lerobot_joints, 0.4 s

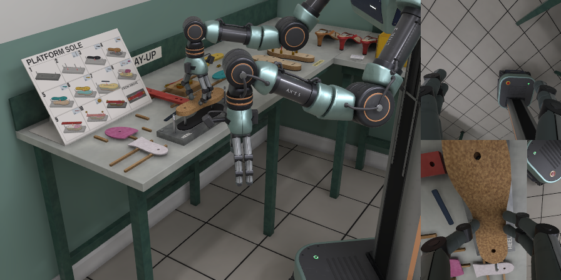R joints 31 -2 70 -1 -101 -132, 579 -222 903, -1 1 -100, -68 74 1, 34, tips 0 -26 145, 12 26 147, -12 26 147. L joints 25 16 90 16 -115 90, 528 334 971, 0 0 -100, 0 -100 0, 126, tips 0 75 145, 12 -74 147, -12 -74 147. Torso joints 816. Base. Camera 700 1359 1584, -9 -88 -47, -99 11 -2
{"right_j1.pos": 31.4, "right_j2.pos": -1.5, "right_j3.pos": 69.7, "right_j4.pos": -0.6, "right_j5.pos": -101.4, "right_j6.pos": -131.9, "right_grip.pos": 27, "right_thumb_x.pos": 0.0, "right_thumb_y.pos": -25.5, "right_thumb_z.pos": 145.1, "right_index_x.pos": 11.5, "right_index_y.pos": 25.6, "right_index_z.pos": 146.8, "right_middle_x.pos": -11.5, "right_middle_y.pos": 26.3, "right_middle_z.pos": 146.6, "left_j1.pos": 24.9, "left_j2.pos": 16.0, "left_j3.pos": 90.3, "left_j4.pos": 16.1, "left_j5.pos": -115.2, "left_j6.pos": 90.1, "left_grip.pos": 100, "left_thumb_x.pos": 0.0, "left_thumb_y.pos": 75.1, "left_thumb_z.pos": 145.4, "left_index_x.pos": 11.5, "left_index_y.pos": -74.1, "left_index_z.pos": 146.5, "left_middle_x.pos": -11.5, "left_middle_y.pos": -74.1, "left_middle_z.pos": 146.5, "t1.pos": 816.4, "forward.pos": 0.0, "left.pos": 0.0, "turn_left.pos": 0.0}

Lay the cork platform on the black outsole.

{"right_j1.pos": 31.8, "right_j2.pos": -1.4, "right_j3.pos": 68.5, "right_j4.pos": -0.5, "right_j5.pos": -101.2, "right_j6.pos": -131.9, "right_grip.pos": 16, "right_thumb_x.pos": 0.0, "right_thumb_y.pos": -9.4, "right_thumb_z.pos": 139.2, "right_index_x.pos": 11.5, "right_index_y.pos": 11.7, "right_index_z.pos": 142.8, "right_middle_x.pos": -11.5, "right_middle_y.pos": 12.8, "right_middle_z.pos": 142.6, "left_j1.pos": 24.9, "left_j2.pos": 16.0, "left_j3.pos": 90.3, "left_j4.pos": 16.1, "left_j5.pos": -115.2, "left_j6.pos": 90.1, "left_grip.pos": 100, "left_thumb_x.pos": 0.0, "left_thumb_y.pos": 75.2, "left_thumb_z.pos": 145.4, "left_index_x.pos": 11.5, "left_index_y.pos": -74.1, "left_index_z.pos": 146.5, "left_middle_x.pos": -11.5, "left_middle_y.pos": -74.1, "left_middle_z.pos": 146.5, "t1.pos": 816.4, "forward.pos": 0.0, "left.pos": 0.0, "turn_left.pos": 0.0}
